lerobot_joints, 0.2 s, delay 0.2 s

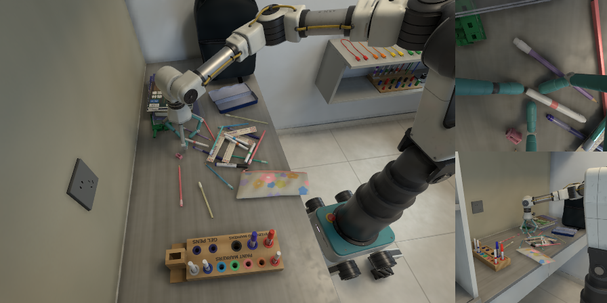R joints 77 47 -88 77 81 -77 -114, 664 -377 -15, 0 0 -100, -81 59 0, 24, tips 0 -18 168, 16 9 167, -16 9 167. Torso joints 308. Base. Camera 622 250 697, -12 -60 -79, -97 23 -3
{"j1.pos": 76.7, "j2.pos": 47.3, "j3.pos": -87.6, "j4.pos": 76.7, "j5.pos": 80.6, "j6.pos": -77.3, "j7.pos": -113.5, "grip.pos": 14, "thumb_x.pos": 0.0, "thumb_y.pos": -18.3, "thumb_z.pos": 167.7, "index_x.pos": 16.0, "index_y.pos": 9.2, "index_z.pos": 167.5, "middle_x.pos": -16.1, "middle_y.pos": 9.5, "middle_z.pos": 167.5, "t1.pos": 307.8, "forward.pos": 0.0, "left.pos": 0.0, "turn_left.pos": 0.0}

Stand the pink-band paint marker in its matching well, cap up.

{"j1.pos": 76.2, "j2.pos": 47.1, "j3.pos": -87.6, "j4.pos": 76.2, "j5.pos": 80.4, "j6.pos": -76.7, "j7.pos": -113.7, "grip.pos": 10, "thumb_x.pos": 0.0, "thumb_y.pos": -13.9, "thumb_z.pos": 167.4, "index_x.pos": 13.0, "index_y.pos": 7.7, "index_z.pos": 167.5, "middle_x.pos": -13.1, "middle_y.pos": 7.0, "middle_z.pos": 167.5, "t1.pos": 307.8, "forward.pos": -0.1, "left.pos": 0.0, "turn_left.pos": 0.0}
